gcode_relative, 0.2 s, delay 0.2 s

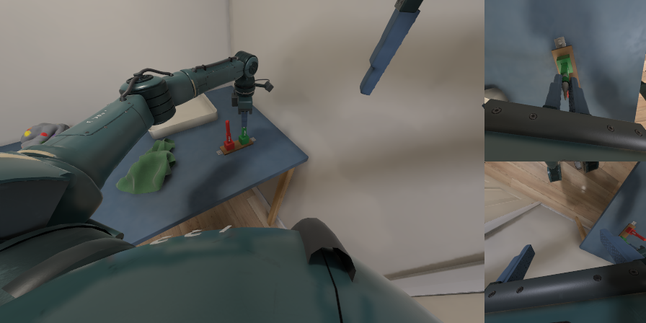R 337 -103 440, 0 0 -100, 0 100 0, 110. L 621 208 115, 0 1 -100, -93 -37 0, 13. Base. Head 20 50. Camera 102 26 533, 60 22 -77, 34 -94 0

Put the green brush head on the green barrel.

T2 G91 G1 X0.0 Y0.3 Z-4.2 A0.0 B0.0 C0.0 S7.0
